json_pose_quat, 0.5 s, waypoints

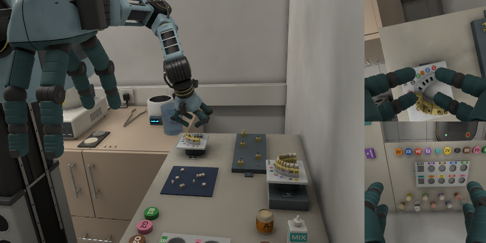R 341 -359 375, 0 0 -100, 0 100 0, 112, tips 19 -66 131, 19 66 131, -19 66 131, -19 -66 131. L 320 336 85, 9 36 -93, 98 -21 2, 21, tips 19 18 109, 19 -19 109, -19 -18 109, -19 19 109. Base. Camera 541 -655 489, -24 90 -36, 97 23 -8
{"right": {"position": [0.341, -0.359, 0.375], "rotation": [0.001, -0.001, -1.000, -0.001], "gripper": 0.112, "thumb": [0.019, -0.066, 0.131], "index": [0.019, 0.066, 0.131], "middle": [-0.019, 0.066, 0.131], "ring": [-0.019, -0.066, 0.131]}, "left": {"position": [0.320, 0.336, 0.085], "rotation": [0.112, -0.762, -0.619, -0.153], "gripper": 0.021, "thumb": [0.019, 0.018, 0.109], "index": [0.019, -0.019, 0.109], "middle": [-0.019, -0.018, 0.109], "ring": [-0.019, 0.019, 0.109]}, "base": [0.000, 0.000, 0.000]}

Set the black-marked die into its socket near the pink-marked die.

{"left": {"position": [0.451, 0.418, 0.069], "rotation": [0.133, -0.697, -0.692, -0.134], "index": [0.019, -0.018, 0.108]}}
